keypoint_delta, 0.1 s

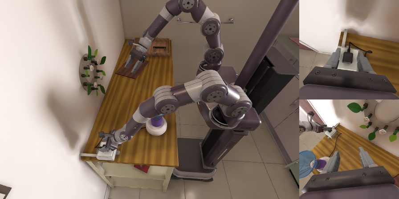R -128 559 755, -53 71 -46, -66 -1 75, 60. L -270 793 363, -70 72 4, 7 0 100, 52. Base. Camera 897, -1 75 66, 100 1 0

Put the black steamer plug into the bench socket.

R501500500 L508464499501500500501501500 B500500500
